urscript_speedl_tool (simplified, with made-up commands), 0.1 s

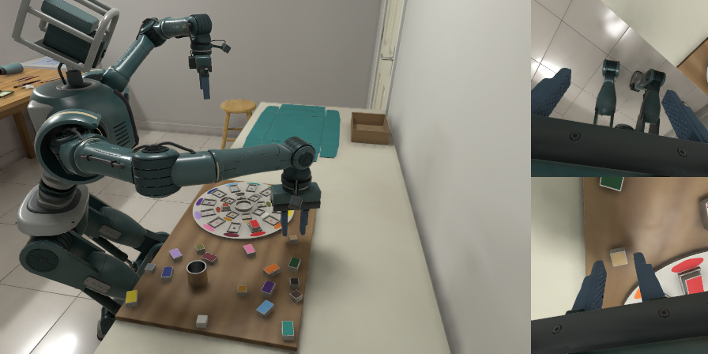R 73 558 740, 0 100 0, -99 0 -14, 34. L -205 356 1249, 0 100 0, 24 0 -97, 110. Base. Camera 607, 0 48 87, 100 -1 0

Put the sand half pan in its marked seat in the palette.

right: speedl(in_tool([0.001, -0.002, 0.059, 0.00, -0.01, 0.11]), a=5)
right: rq_move(176)
left: speedl(in_tool([0.000, 0.000, 0.000, 0.00, 0.00, 0.00]), a=5)
left: rq_move(0)
set_base([0.000, 0.000, 0.00])
